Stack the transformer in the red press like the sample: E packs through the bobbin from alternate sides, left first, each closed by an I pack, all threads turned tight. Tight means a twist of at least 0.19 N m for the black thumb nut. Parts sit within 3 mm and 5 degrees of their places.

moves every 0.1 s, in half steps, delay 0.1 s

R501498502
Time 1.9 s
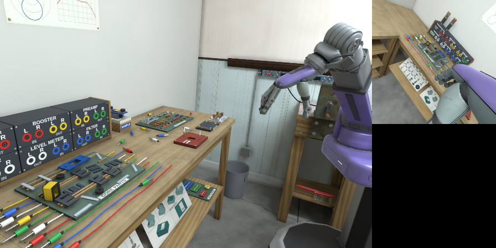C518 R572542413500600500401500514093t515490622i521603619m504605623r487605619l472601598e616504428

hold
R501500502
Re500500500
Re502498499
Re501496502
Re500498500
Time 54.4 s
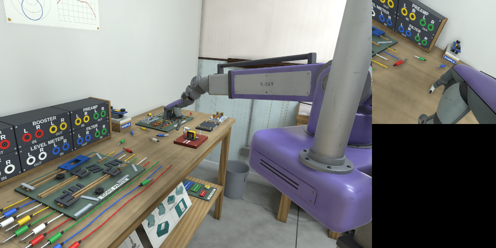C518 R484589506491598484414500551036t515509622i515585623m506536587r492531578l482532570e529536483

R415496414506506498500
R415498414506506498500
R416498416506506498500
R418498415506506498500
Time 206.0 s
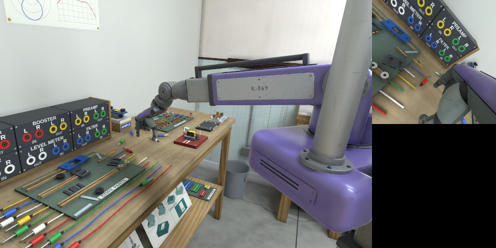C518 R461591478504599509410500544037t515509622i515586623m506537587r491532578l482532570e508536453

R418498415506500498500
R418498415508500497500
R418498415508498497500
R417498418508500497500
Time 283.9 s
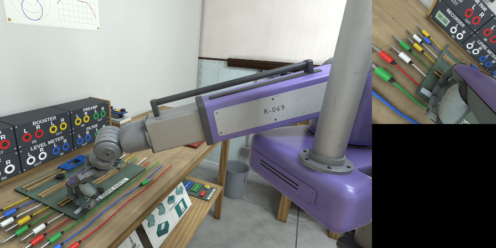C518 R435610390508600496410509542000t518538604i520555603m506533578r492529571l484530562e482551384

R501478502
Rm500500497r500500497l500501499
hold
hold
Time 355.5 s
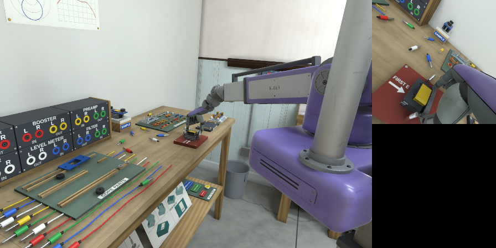C518 R514603534498600497410500544028t515512622i515579623m507532570r492528565l483531557e551546504

Rt500501500i500499500r500500499l501500500
Rt500499500i500501500r500500501l501500500
Rr499500500l500500501
Rt500499500i500501500r500500499l499500500
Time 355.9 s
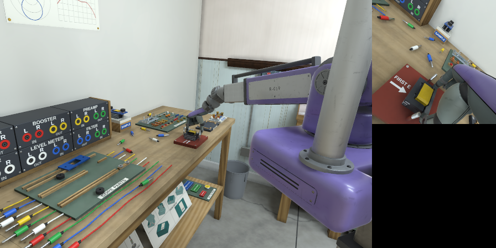C518 R514604533498600497410500544030t514511622i515581623m507532570r492528566l483531556e551548504

Rt500498500r500500499
Rt500497500i500502500
Rl501500500
Ri500502500m500501507r500501504l500500502
Ri500502500m500502509r500501506l500500505
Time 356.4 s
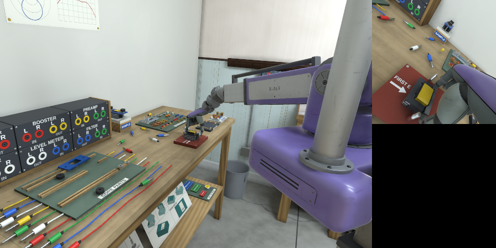C518 R514604533498600497410500544034t514508622i515583623m507532570r492528565l482531556e551548504

Ri500503500m500504510l500500507
Rt500501500m500503509r499502508l500500510
Rm499502507r499502507l500501509
Rr500501503
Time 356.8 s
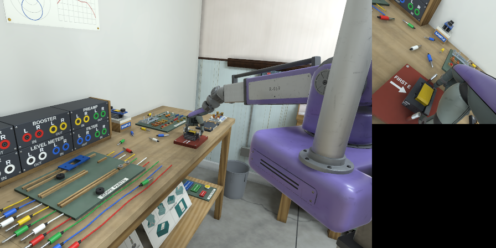C518 R514604533498600497410500544038t515508622i515586623m507535582r492530572l482531564e551548504

Rm500501502r500501502
R502496499r500500501l500501502
R503486503
R504474505
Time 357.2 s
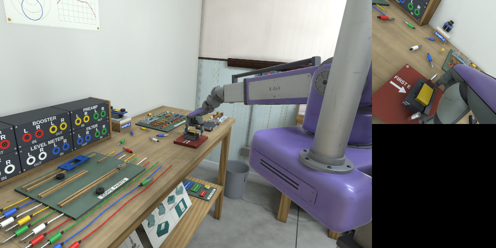C518 R514604533498600497410500544038t515508622i515586623m506536586r491531578l482532570e551548504

R506458506
R506448504500504500500
R503450501500522500500
R501462496500542500500
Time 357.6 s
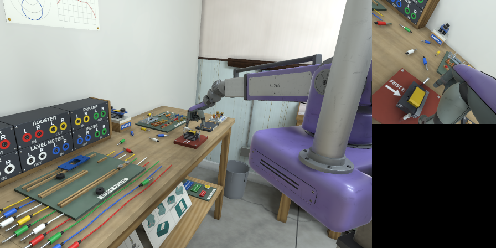C518 R515596534498600497411500546038t515508622i515586623m507536586r491531579l482532570e552542504

R499478492500556500500
R498490490502560499500
R498498490501560497500
R498500490501562497500
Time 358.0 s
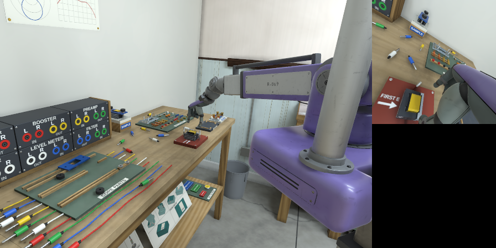C518 R514592533497600498434500575038t515508622i515586623m507536586r491531579l482532570e549537495

R498500490501562497500
R498500490501560497500
R498498490501560497500
R499498492501562497500
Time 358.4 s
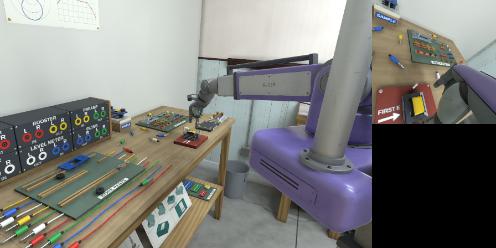C518 R514592531498600499469501595038t515508622i515586623m507536586r491531579l482532570e541537486

R497498492501562497500
R497500492501562497500
R499500492501562497500
R499502492499560498500
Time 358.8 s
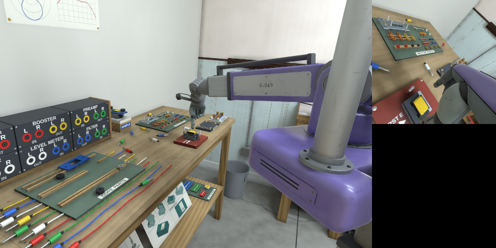C518 R513592530499600500511500599038t515508622i515586623m507536586r491531579l482532570e531537482

R500516494499550498500
R501530496499540498500
R501538496499522498500
R501538497
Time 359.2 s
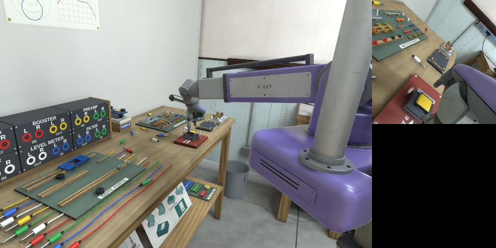C518 R513596529500600500542500591038t515508622i515586623m507536586r491531579l482532570e521540483

R502536499498502501500
R502532499i500498500
R502518499t501504499i500494500
Ri500496500
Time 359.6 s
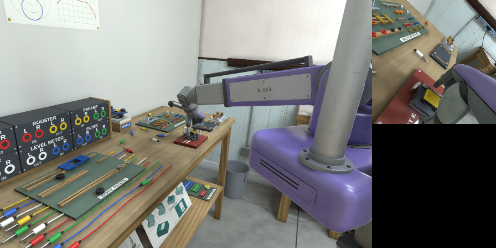C518 R513603529500600500544500590037t515509622i515585623m507536586r491531579l482532570e520546484

Rt500503500i500495500
Rt500502500i500496500
hold
Rt500503500
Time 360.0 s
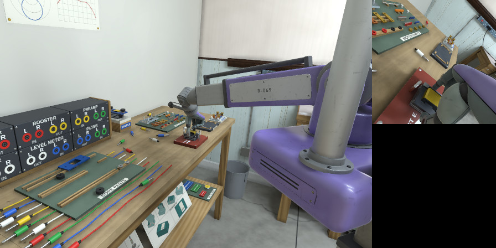C518 R513603529500600499544500590029t515513622i515579623m507536586r491531579l482532570e520547484

Rt500503500
Rt500500501i500499500
Rt500504500i500494500m500499498r500499497l501500499
Rt500505499i500493500m500498496r500499496l501499496
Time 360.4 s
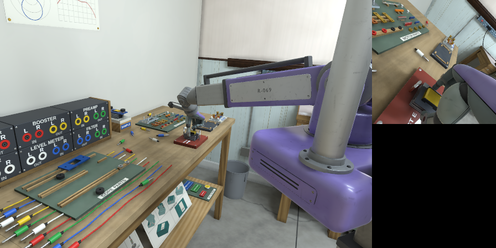C518 R513603529500600499544500590027t515515622i515578623m507536586r491531579l482532570e520547484

Ri500492500m500498496r500499496
Rt500501500i500502500m500501502r500501501l500501502
Ri500503500l500501502
Rt500502500i500503500l500501502
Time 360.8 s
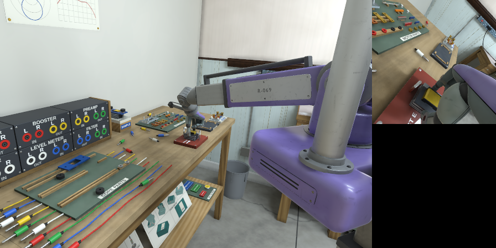C518 R513603529500600500544500590025t515516622i515577623m507535584r491531577l482532568e520547484

Rl500500502
Rt500498500i500503500
Rt500497500i500503500
Rt500496500
Rt500498500
hold
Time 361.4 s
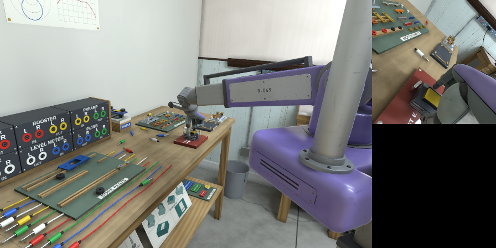C518 R513603529500600499544500590030t515514622i515582623m507536586r491532578l482532570e520547484

hold
R503480501
R502458499
R490442491500494500500
R474442480502486499500t500498500i500502500
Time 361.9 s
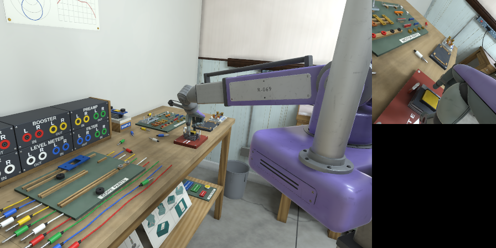C518 R513600529500600499544500590030t515513622i515582623m507536586r491532578l482532570e520544484

R447458460500476500500
R424476443500466500500
R410490433501460502500
R406496430501458502500
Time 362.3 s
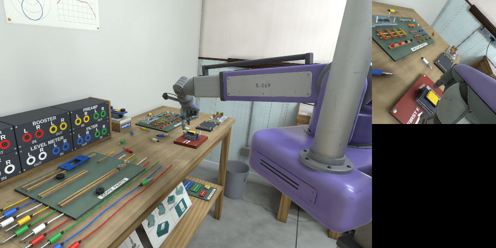C518 R503592522501600500530500595033t515512622i515584623m507536586r491532578l482532570e515537477

R406498430499458503500
R408500429498458501500
R409498431498458501500
R407498432501458502500
